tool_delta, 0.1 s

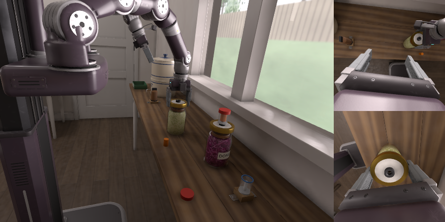R 77 309 930, 0 100 1, 96 0 27, 92. L -81 117 1087, 46 88 6, 14 0 -99, 94. Base. Camera 1219, 2 35 93, 100 -7 0

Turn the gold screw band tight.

R499500506501500503490 L500500500500500500500 B500500500
